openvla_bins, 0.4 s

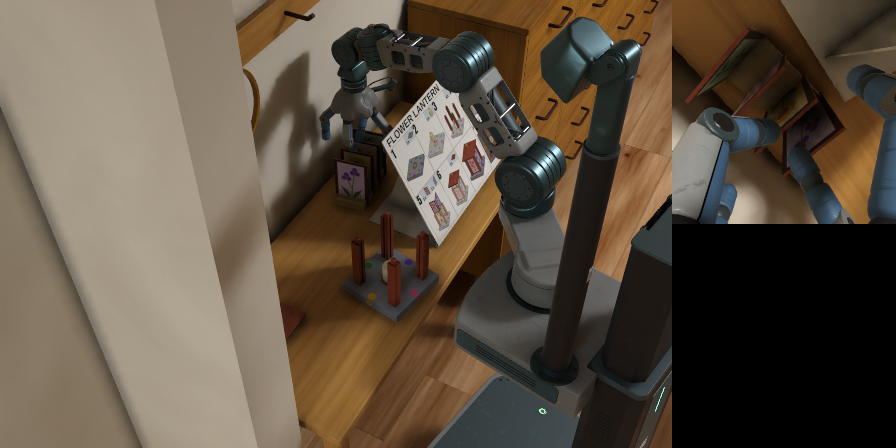R 50 -201 1999, 5 72 70, -39 66 -65, 16, tips 0 -18 157, 79 0 157, 0 18 157, -79 0 157. Base. Camera 2224, -6 -71 -70

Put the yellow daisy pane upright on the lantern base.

130 137 137 128 128 128 26 128 128 128 128 128 128 128 128 128 128 128 128 128 128 128
